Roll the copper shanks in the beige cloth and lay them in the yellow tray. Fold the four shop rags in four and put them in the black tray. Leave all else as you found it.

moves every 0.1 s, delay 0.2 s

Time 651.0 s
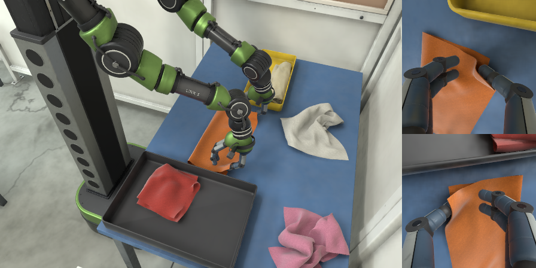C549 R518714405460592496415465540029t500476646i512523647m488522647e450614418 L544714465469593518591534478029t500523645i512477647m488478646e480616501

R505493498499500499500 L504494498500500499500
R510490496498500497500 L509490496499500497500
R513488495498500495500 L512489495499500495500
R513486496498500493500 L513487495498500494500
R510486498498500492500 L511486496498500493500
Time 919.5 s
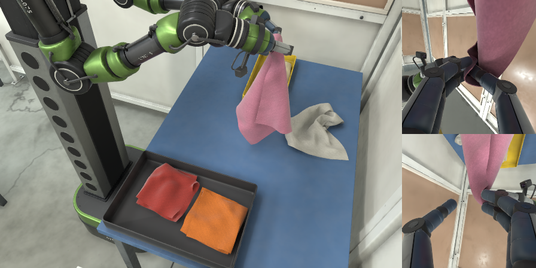C549 R545612416561559553425521563037t500473645i512527646m488526646e423622413 L545616430529504404596499529000t500505646i512497648m488497647e439624523

R484487486 L501492504510502503500
R480487482 L500491505514503504500
R477492480501501500500 L501489505516504504500
R476499481503503501500 L501488505517504504500
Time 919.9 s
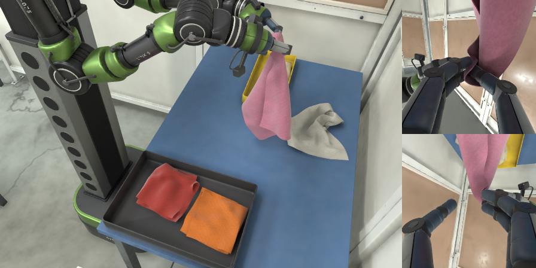C549 R543610414561559553425521563037t500473645i512527646m488526646e422622412 L546616431528509405596500528000t500505646i512497647m488497647e439624522

R476509483505505502500 L501488505517504504500
R477517485506506502500 L501488506518504504500
R477526486507507503500 L502488506518504504500
R477532487508508503500 L502488506518504505500
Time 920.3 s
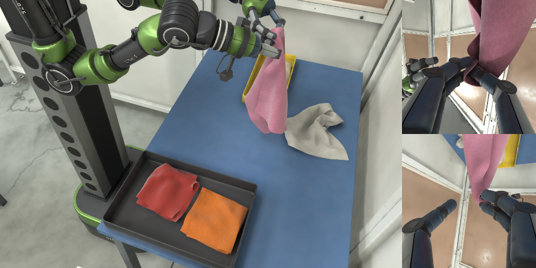C549 R536609408562558553427519566037t500473645i512527646m488526646e417623412 L546613432524528407597499524000t500505646i512497647m488497647e444624520

R478535489508508503500 L502489506518503505500
R479537490508508503500 L503489506518503504500
R480538491508508503500 L504490506517505503500
R481539492507507503500 L505490507517506502500
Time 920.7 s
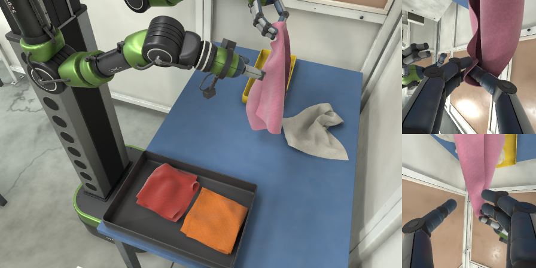C549 R529618403565556552432511573037t500473645i512527646m488526646e407624415 L547610434518547413598500520000t500505646i512497647m488497647e453624515

R483539495506506502500 L506490508517507501500
R486540498504503501500 L507490508517508500500
R488541500503501501500 L508490508517508499500
R491542502502499500500 L509491508516509499500
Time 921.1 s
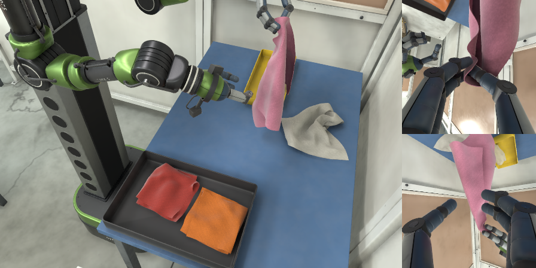C549 R523631401567553551438503578037t500473645i512527646m488526646e398624419 L549607436512563423599499514000t500505646i512497647m488497647e463622510

R493542504 L509491508516508499500
R494543506501498499500 L509491508516508499500
R495543507501498498500 L508491507517508499500i500519490
R495542507 L508491507517508500500
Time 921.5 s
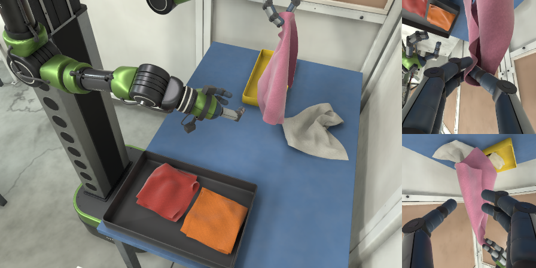C549 R520645401567552553438500579037t500473645i512527646m488526646e394624421 L552605439506576435600496504000t500505646i512497647m488497647e473619505

R496536506500499499500 L507492506514507500500
R496529504500499499500 L505494505511506500500
R497518503 L503496504507504499500
hold
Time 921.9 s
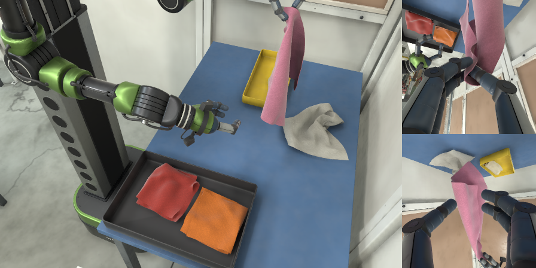C549 R519658403567550555437500577037t500473645i512527646m488526646e392623422 L555603442501586450600496495000t500505646i512497647m488497647e482615500

hold
hold
hold
hold
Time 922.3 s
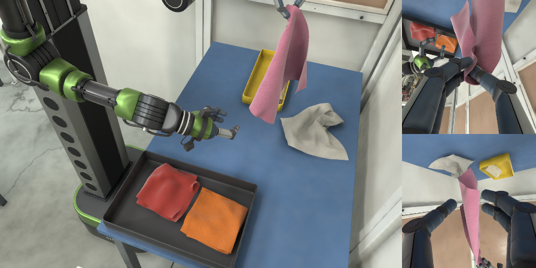C549 R519663404567550555436500577037t500473645i512527646m488526646e392623422 L556602442500589455599495491000t500505646i512497647m488497647e484614498

hold
hold
hold
hold
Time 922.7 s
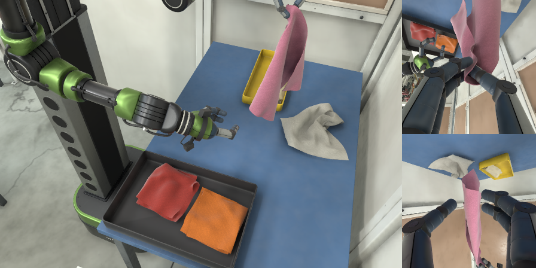C549 R519663404567550555436500577037t500473645i512527646m488526646e392623422 L556602442500589455599495491000t500505646i512497647m488497647e484614498

hold
hold
hold
hold
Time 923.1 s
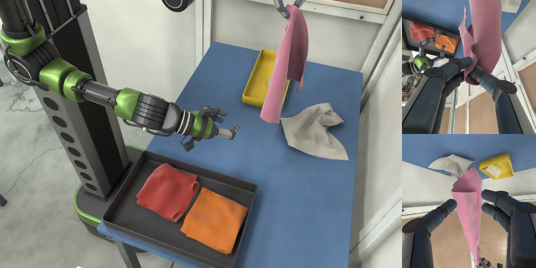C549 R519663404567550555436500577037t500473645i512527646m488526646e392623422 L556602442500589455599495491000t500505646i512497647m488497647e484614498

hold
hold
hold
hold
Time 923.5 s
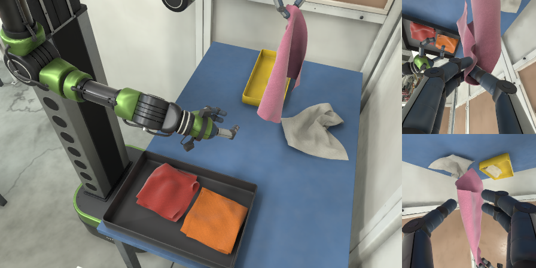C549 R519663404567550555436500577037t500473645i512527646m488526646e392623422 L556602442500589455599495491000t500505646i512497647m488497647e484614498

hold
hold
hold
hold
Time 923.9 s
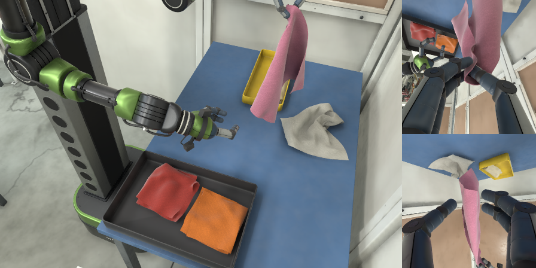C549 R519663404567550555436500577037t500473645i512527646m488526646e392623422 L556602442500589455599495491000t500505646i512497647m488497647e484614498

hold
hold
hold
hold
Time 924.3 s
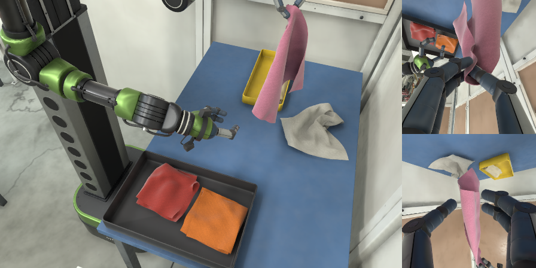C549 R519663404567550555436500577037t500473645i512527646m488526646e392623422 L556602442500589455599495491000t500505646i512497647m488497647e484614498

hold
hold
hold
hold
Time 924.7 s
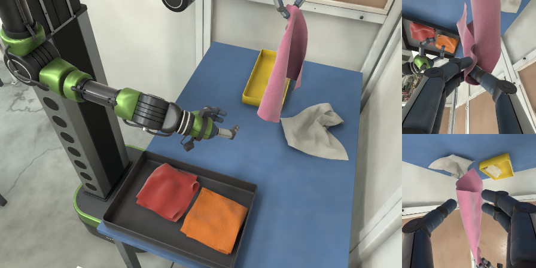C549 R519663404567550555436500577037t500473645i512527646m488526646e392623422 L556602442500589455599495491000t500505646i512497647m488497647e484614498

hold
hold
hold
hold
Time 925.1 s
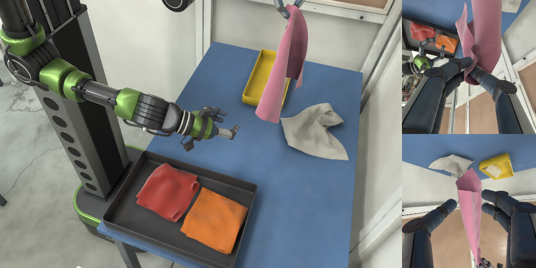C549 R519663404567550555436500577037t500473645i512527646m488526646e392623422 L556602442500589455599495491000t500505646i512497647m488497647e484614498

hold
hold
hold
hold
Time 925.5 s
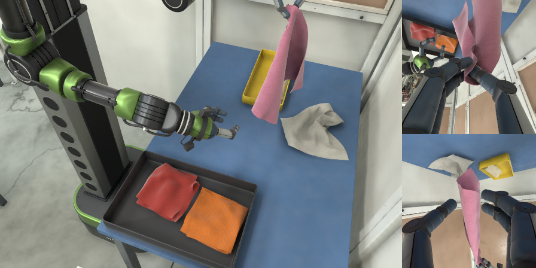C549 R519663404567550555436500577037t500473645i512527646m488526646e392623422 L556602442500589455599495491000t500505646i512497647m488497647e484614498

hold
hold
hold
hold
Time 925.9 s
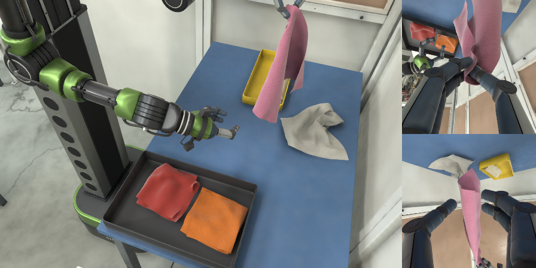C549 R519663404567550555436500577037t500473645i512527646m488526646e392623422 L556602442500589455599495491000t500505646i512497647m488497647e484614498

hold
hold
hold
hold
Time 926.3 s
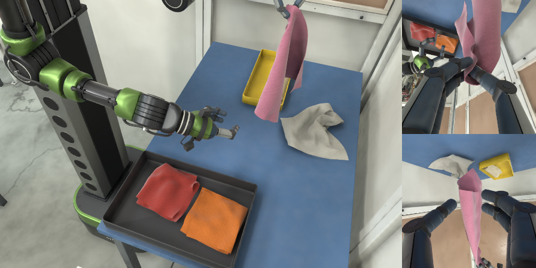C549 R519663404567550555436500577037t500473645i512527646m488526646e392623422 L556602442500589455599495491000t500505646i512497647m488497647e484614498

hold
hold
hold
hold
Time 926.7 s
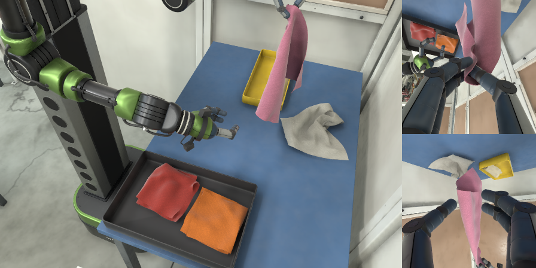C549 R519663404567550555436500577037t500473645i512527646m488526646e392623422 L556602442500589455599495491000t500505646i512497647m488497647e484614498

hold
hold
hold
hold
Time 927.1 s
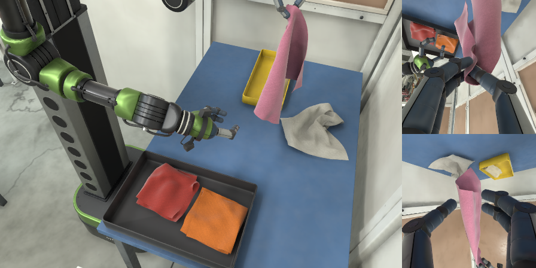C549 R519663404567550555436500577037t500473645i512527646m488526646e392623422 L556602442500589455599495491000t500505646i512497647m488497647e484614498

hold
hold
hold
hold
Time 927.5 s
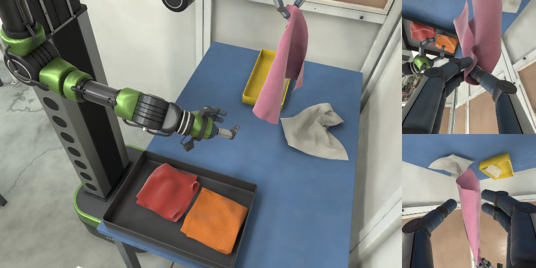C549 R519663404567550555436500577037t500473645i512527646m488526646e392623422 L556602442500589455599495491000t500505646i512497647m488497647e484614498

hold
hold
hold
hold
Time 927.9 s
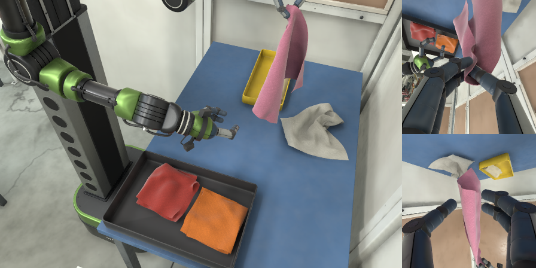C549 R519663404567550555436500577037t500473645i512527646m488526646e392623422 L556602442500589455599495491000t500505646i512497647m488497647e484614498

hold
hold
hold
hold
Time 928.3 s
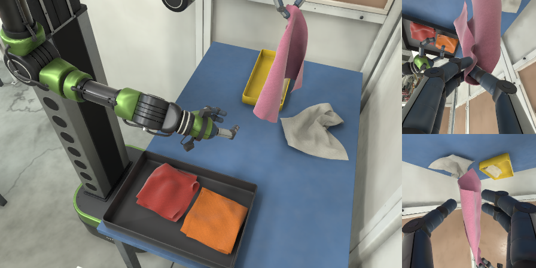C549 R519663404567550555436500577037t500473645i512527646m488526646e392623422 L556602442500589455599495491000t500505646i512497647m488497647e484614498

hold
hold
hold
hold
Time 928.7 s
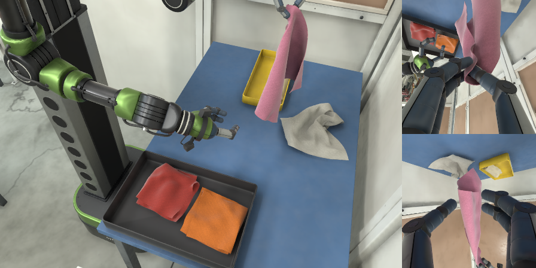C549 R519663404567550555436500577037t500473645i512527646m488526646e392623422 L556602442500589455599495491000t500505646i512497647m488497647e484614498

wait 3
R501498500501499500500t500505500i500496500m500496500 L498499501501500500500
R504497501501498499500 L496499501502501499500
R508495501502498498500i500496500m500496500 L495499501504502498500
R511493501502497498500i500499500m500499500 L494499501505504497500
R512492501503497497500t500506498i500496499m500495499 L493498501506504497500
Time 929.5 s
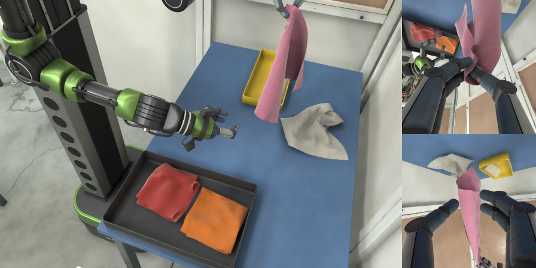C549 R520662404566549556435500576030t500477645i512524646m488523646e393624422 L555602443500590456599495491000t500505646i512497647m488497647e484614498

R512491500503496497500t500501500i500499500m500499500 L493498501507504497500
R513492500503497497500t500504499i500497500m500497500 L493498501507504497500
R513492501503497497500t500497501i500500501m500501501 L493498501507504497500
R513491501503497497500 L493498501507505497500
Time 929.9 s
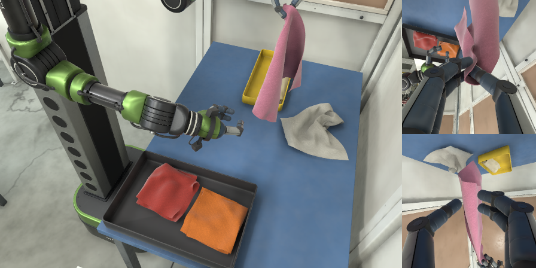C549 R524660404566545560432500574024t500480645i512521646m488521646e397624420 L554602443502593462599493486000t500505646i512497647m488497647e484614497

R513491501503496497500 L493498501507505497500
R512492501503496497500 L493498502506504497500
R513492501503496497500 L493499502506504497500
R513492501503497497500 L492499502507504497500
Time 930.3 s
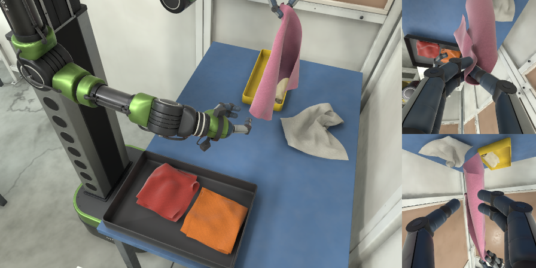C549 R528657404565541564430500571026t500478645i512521647m488521647e401624418 L552601443503595470598491480000t500505646i512497647m488497647e483613495

R513491501503497497500 L492499501507504496500
R513492501503497497500 L493498502507504496500
R513491501503496497500 L493498502506504497500
R513492501503496497500 L493498502507504497500
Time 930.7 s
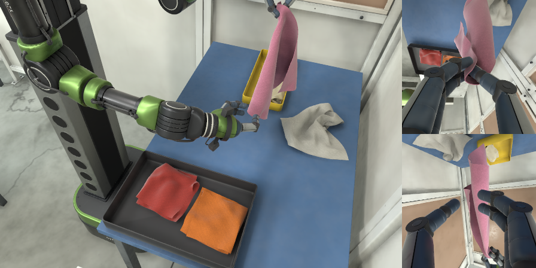C549 R533655404563537568427499568026t500478645i512521647m488521647e406624415 L550601444506597477596489475000t500505646i512498647m488497647e482613494

R512492501503496497500 L493499501507504497500
R510493501 L494499501506504497500
R508493501502498499500 L495499501504503498500
R505495501 L496499501
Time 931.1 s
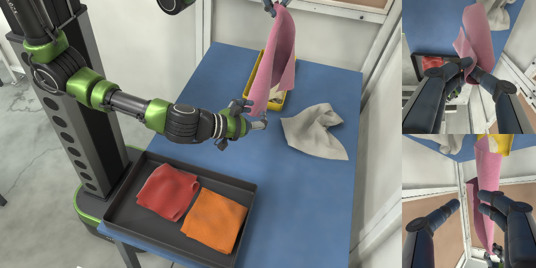C549 R537653405561532572424499565026t500478645i512521647m488521647e411624413 L548601444508598484595487470000t500505646i512498647m488497647e481614493

L497499501501501499500
hold
hold
L499499501
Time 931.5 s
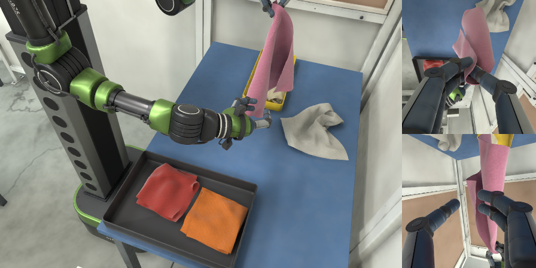C549 R539651405561531573423499564026t500478645i512521647m488521647e414624412 L547601444509599486594487468000t500505646i512498647m488497647e481614492

hold
hold
hold
hold
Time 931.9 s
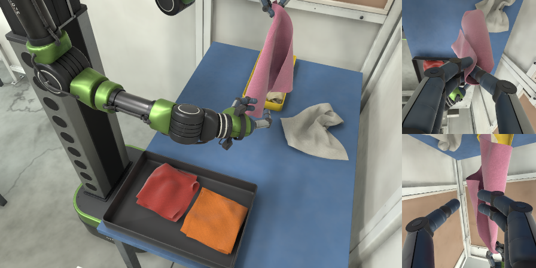C549 R539651405561531573423499564026t500478645i512521647m488521647e414624412 L547601444510599486594486467000t500505646i512498647m488497647e481614492

hold
hold
hold
hold
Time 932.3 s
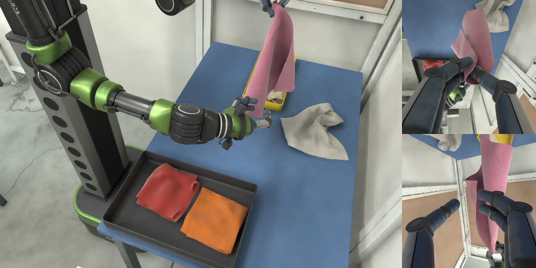C549 R539651405561531573423499564026t500478645i512521647m488521647e414624412 L547601444510599486594486468000t500505646i512498647m488497647e481614492

hold
hold
hold
hold
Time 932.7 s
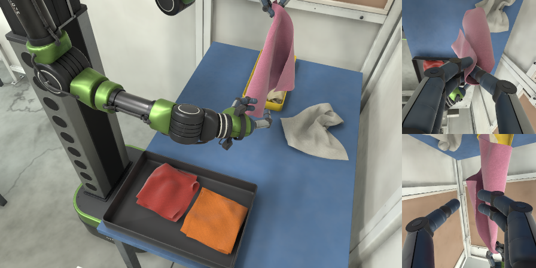C549 R539651405561531573423499564026t500478645i512521647m488521647e414624412 L547601444510599486594486468000t500505646i512498647m488497647e481614492

hold
hold
hold
hold
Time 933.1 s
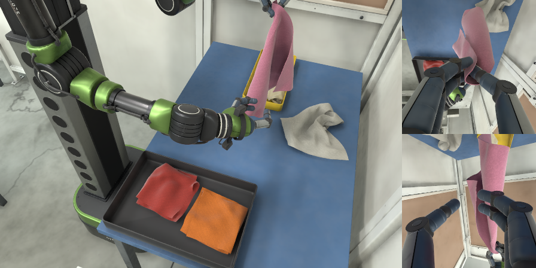C549 R539651405561531573423499564026t500478645i512521647m488521647e414624412 L547601444510599486594486468000t500505646i512498647m488497647e481614492

hold
hold
hold
R501501505
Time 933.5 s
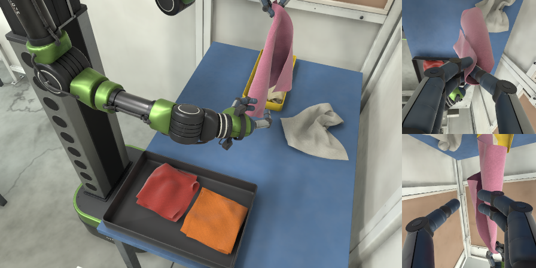C549 R539651405561531573423499564026t500478645i512521647m488521647e414624412 L547601444510599486594486468000t500505646i512498647m488497647e481614492

R504502509499501499500
R508503516
R512504522499502500500
R514505525499502500500
R515505526498502501500
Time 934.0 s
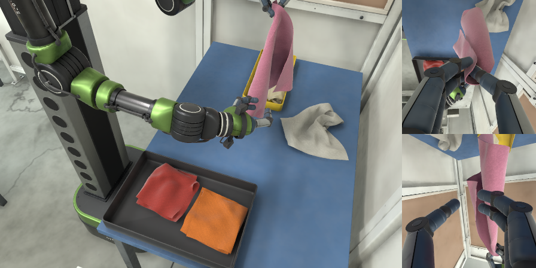C549 R540652407561531573424500564026t500478645i512521647m488521647e414624412 L547601444510599486594486468000t500505646i512498647m488497647e481614492

R515505526498502501500
R514505526498502501500
R514504526499503500500
R515504526
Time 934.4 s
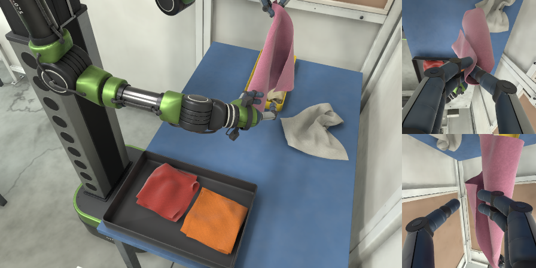C549 R546654415562533571425500566026t500478645i512521647m488521647e416624413 L547601444510599486594486468000t500505646i512498647m488497647e481614492

R516503526499502500500
R518502525499502500500
R519501523
R519502522
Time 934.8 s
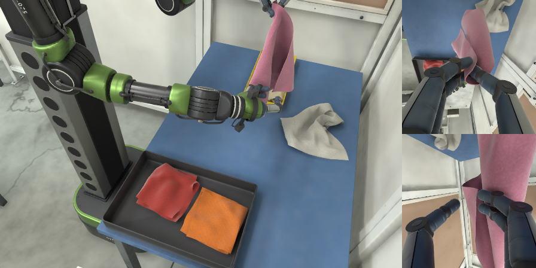C549 R551656423564534569427501568026t500478645i512521647m488521647e418623414 L547601444510599486594486468000t500505646i512498647m488497647e481614492

R517501517500501500500
R514501514
hold
R504499504
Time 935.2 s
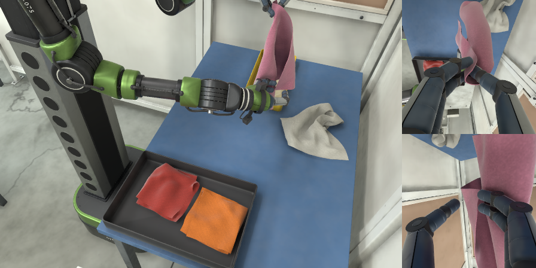C549 R557656430565534568428501569026t500478645i512521647m488521647e423622414 L547601444510599486594486468000t500505646i512498647m488497647e481614492

hold
hold
hold
hold
